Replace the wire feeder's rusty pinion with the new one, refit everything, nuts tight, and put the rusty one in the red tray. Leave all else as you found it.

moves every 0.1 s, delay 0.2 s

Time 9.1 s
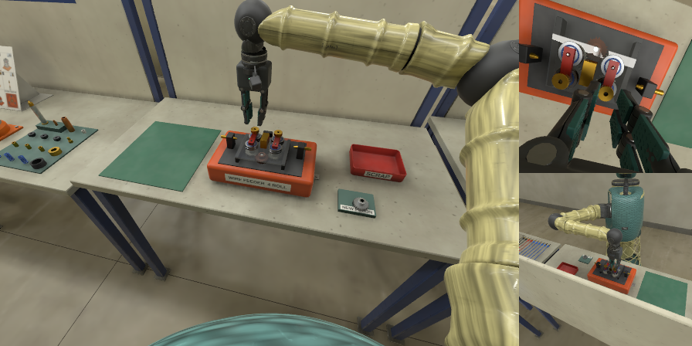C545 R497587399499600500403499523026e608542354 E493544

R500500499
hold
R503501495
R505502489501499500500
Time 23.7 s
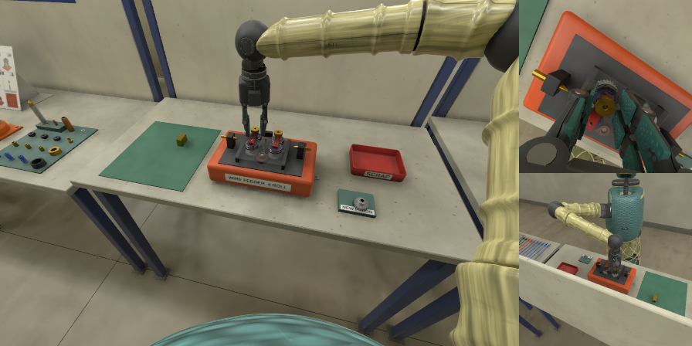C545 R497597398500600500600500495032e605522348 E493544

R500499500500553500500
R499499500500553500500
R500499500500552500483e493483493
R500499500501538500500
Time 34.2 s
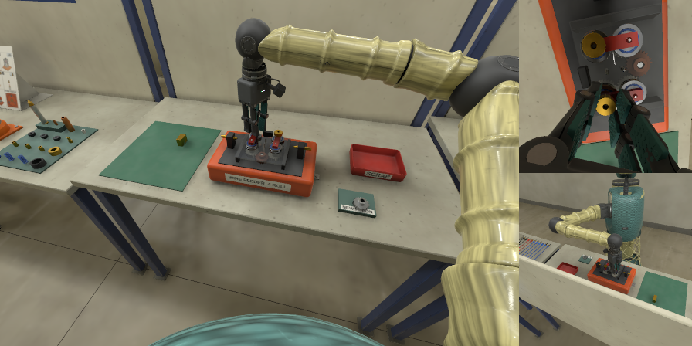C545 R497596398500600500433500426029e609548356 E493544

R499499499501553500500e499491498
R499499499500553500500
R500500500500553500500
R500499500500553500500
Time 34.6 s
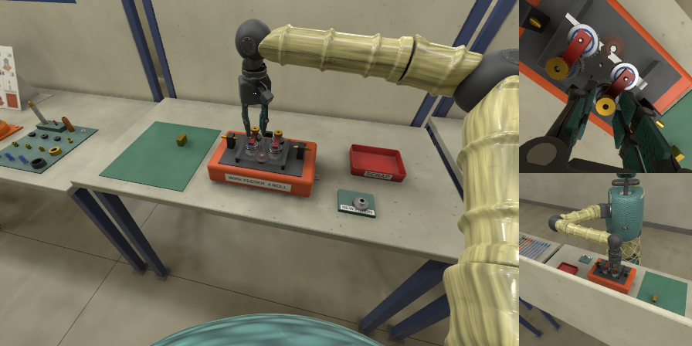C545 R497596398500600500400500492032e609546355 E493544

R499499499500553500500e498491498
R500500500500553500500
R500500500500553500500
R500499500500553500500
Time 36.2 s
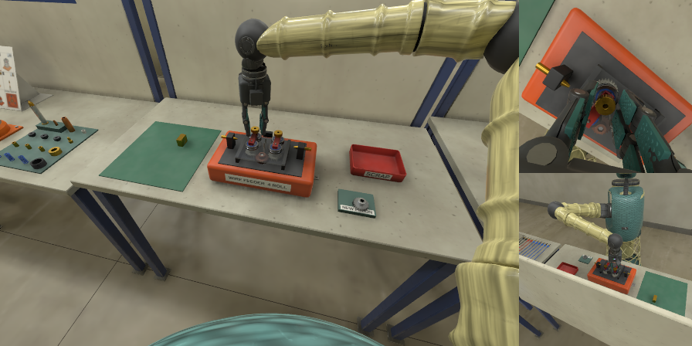C545 R497596398500600500600500505032e606524348 E493544

R499499500500553500500
R499499499500553500500e493483494
R500500500500553500500
R500500500500552500483
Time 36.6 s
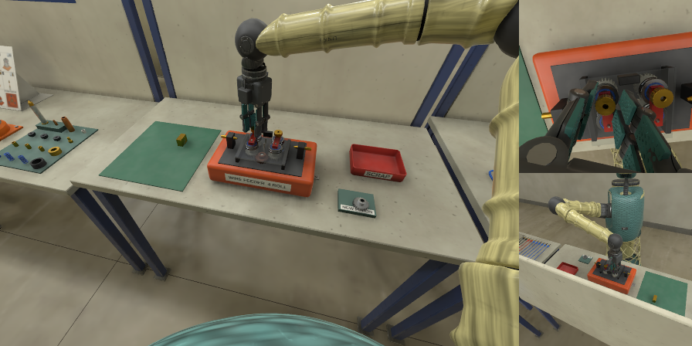C545 R496596398500600500574500432032e603517346 E493544

R500499500501537500500
R499499499500517500500
R500499500500489500500
R500499500500464500500e507515506
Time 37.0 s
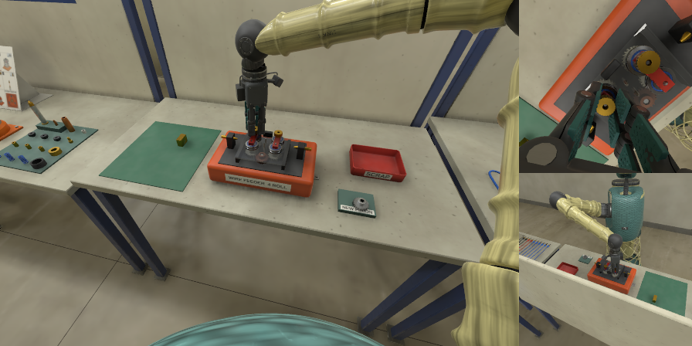C545 R497597398500600500519501402021e600510343 E493544

R500499500500450500500
R500499500500447500490
R499499500500447500500e507520508
R499499500500447500500
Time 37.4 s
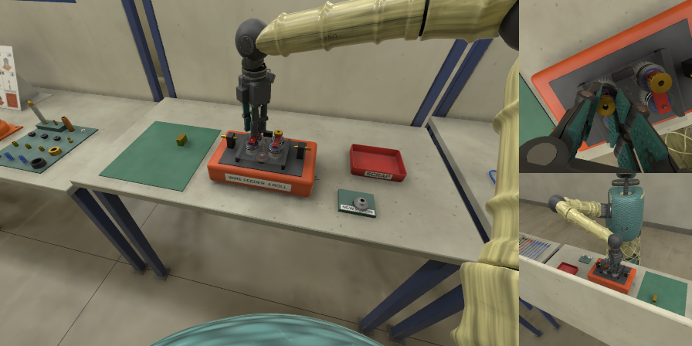C545 R497596398500600500567500426021e602514344 E493544

R500499500500447500500
R500499500500447500500
R500499500500447500500e506517506
R500499500500447500500
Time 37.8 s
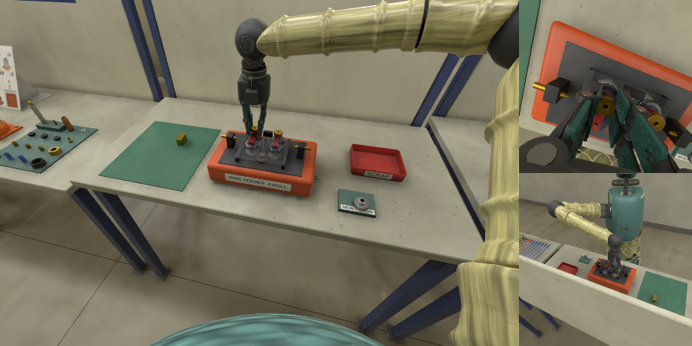C545 R497596398500600500600500496021e605522347 E493544

R500499500500447499500
R500499500500447499500
R500499500500447500500e503516505
R500499500500447500500
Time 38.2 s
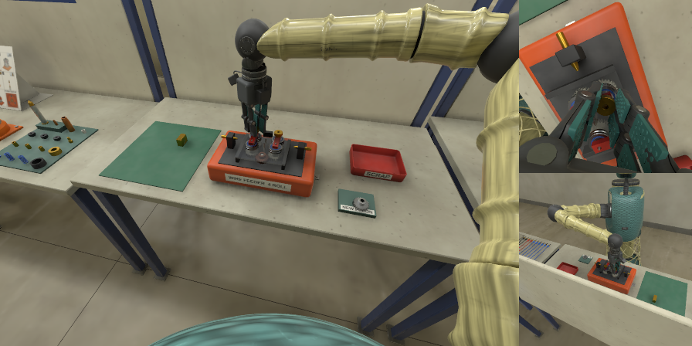C545 R497596398500600500573500568021e607528350 E493544

R500499500500447500500
R500499500500447499500
R500499500500447499500e500513505
R500499500500447500500
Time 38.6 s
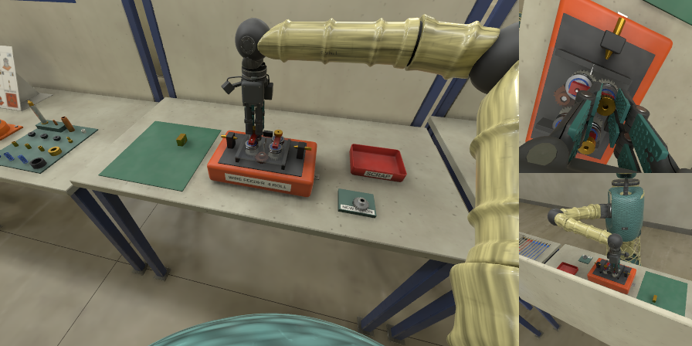C545 R497596398500600500502500600021e608534352 E493544

R500499500500446500500
R500499500500446500500
R500499500500447500500e501512503
R500499500500447500500
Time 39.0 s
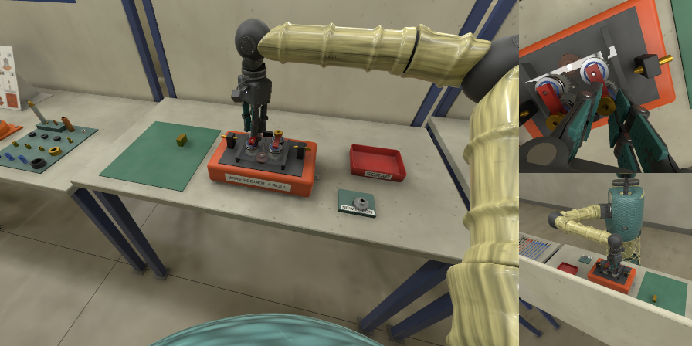C545 R497596398500600500430500571021e609540353 E493544

R500499500500447500500
R500499500500448499500
R500499500500449499500e500510503
R500499500500449500500
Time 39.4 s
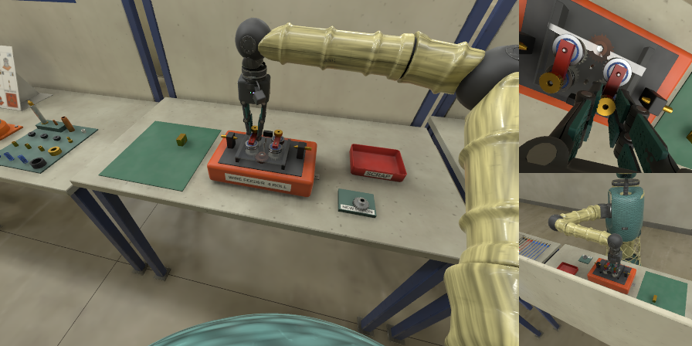C545 R497596398500600500400500500021e609544354 E493544

R500499500500449500500
R500499500500456500500
R500499500500474500500
hold
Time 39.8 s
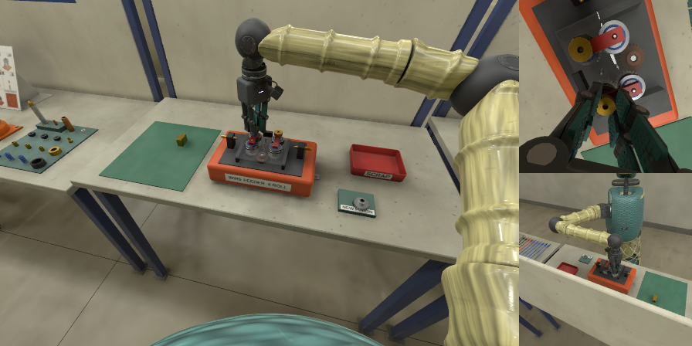C545 R497596398500600500427500432021e609548356 E493544

hold
R500499500500522500511e499499500
R500499500500545500500
R500499500500554500500
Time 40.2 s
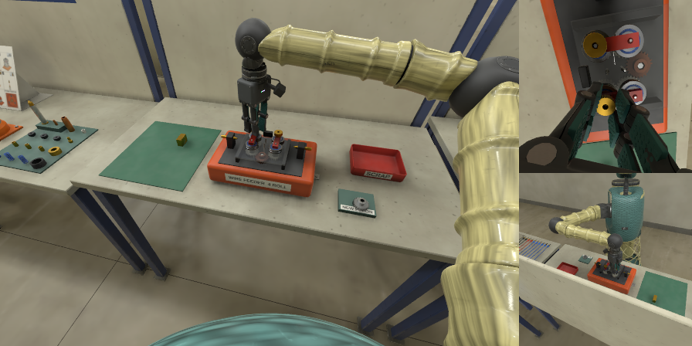C545 R497596398500600500435500424021e609549356 E493544

R499500499500553500500
R499500499500553500500e500492498
R499500499500553500500
R500500500500553500500
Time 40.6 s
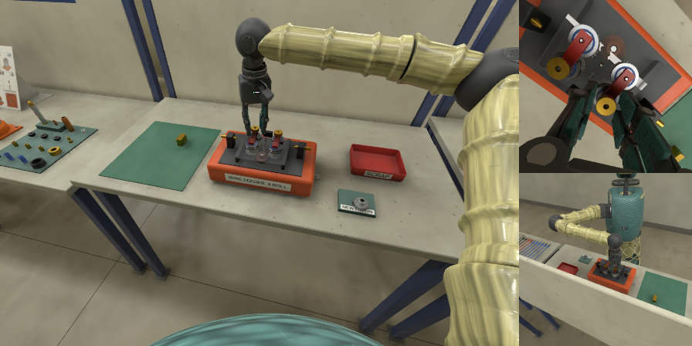C545 R497596398500600500400500492032e609545355 E493544

R500499500500553500500
R499499500500553500500e499491498
R499499500500553500500
R500501500500552500500
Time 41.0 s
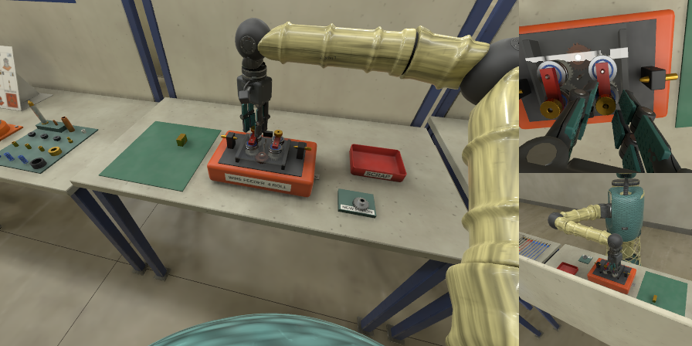C545 R497596398500600500425500566032e609541354 E493544

R500500499500552500500
R500499499501553500500e499489496
R500499500501553500500
R500500500500553500500
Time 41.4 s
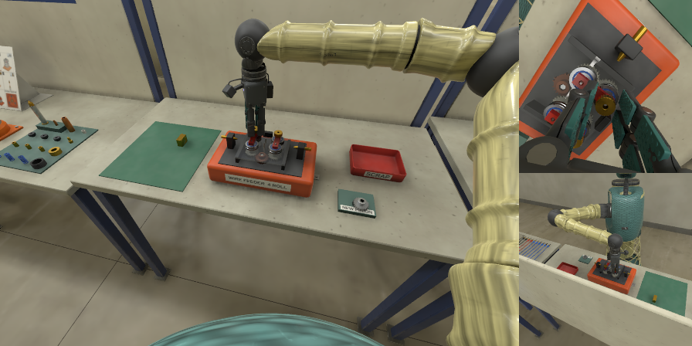C545 R496596398500600500493500600032e608536352 E493544

R500499500500553500500
R499499500500553500500e498488496
R499499499500553501500
R500500500500553500500
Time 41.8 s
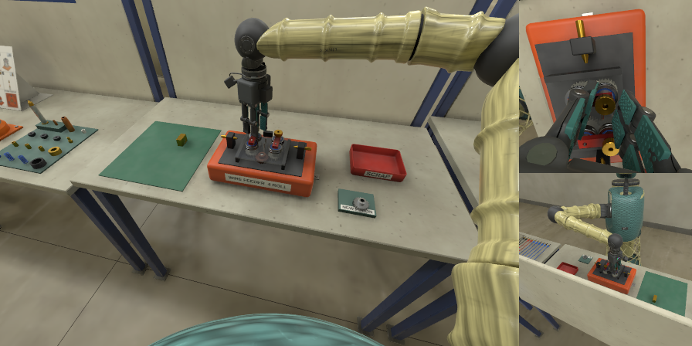C545 R497596398500600500567500574032e607530351 E493544

R500500500500552500500
R499499500501552500500e496486495
R500499499501553500500
R500499499500553500500
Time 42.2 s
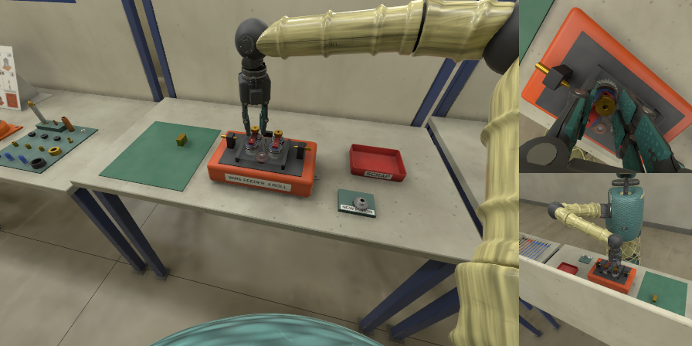C545 R497596398500600500600500505032e606524349 E493544

R499499500500553500500
R499499500500553500500e494484494
R500500500500553500500
R501500500500552500483
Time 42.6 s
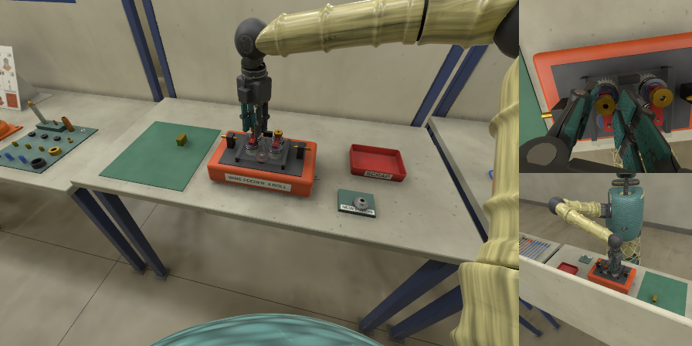C545 R496596398500600500573500432032e603517346 E493544

R500499500501538500500
R499499499500517500500
R500499500500489500500
R500499500500463500500
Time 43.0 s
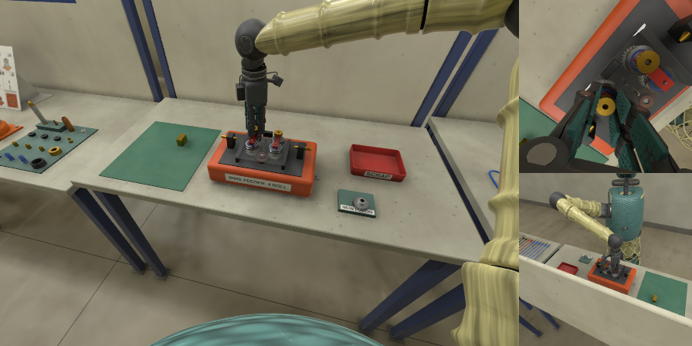C545 R497596398500600500519500402022e600510343 E493544

R500499500500450500500e509520508
R500499500500447500490
R500499500500447500500
R500499500500447500500
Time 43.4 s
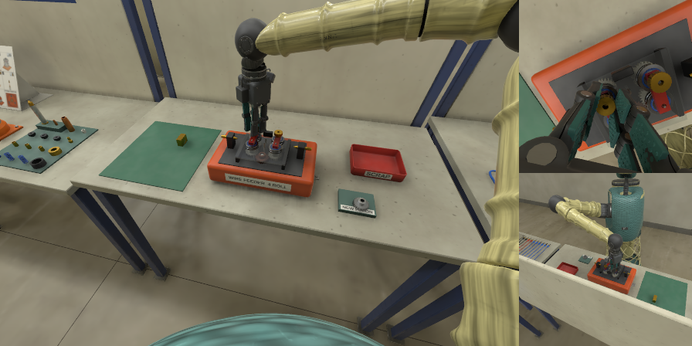C545 R497596398500600500567500426022e602514345 E493544

R500499500500447500500e506519507
R500499500500447500500
R500499500500447500500
R500499500500447500500
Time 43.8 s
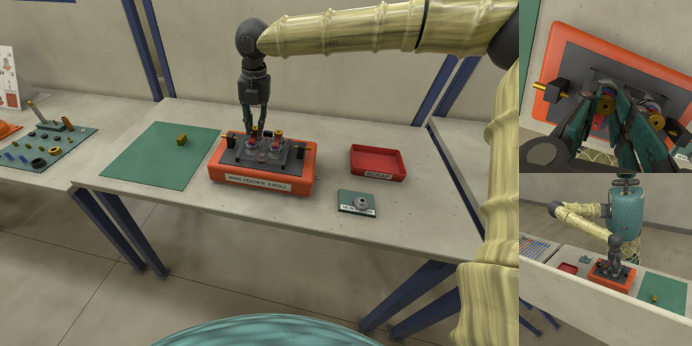C545 R497596398500600500600500496021e605522348 E493544

R500499500500447499500e503516506
R500499500500447499500
R500499500500447500500
R500499500500447500500
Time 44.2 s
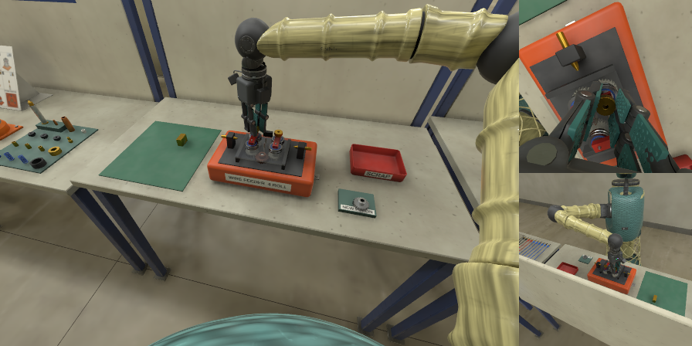C545 R497596398500600500573500568021e607529350 E493544

R500499500500447500500
R500499500500447500500e503514504
R500499500500447500500
R500499500500447500500
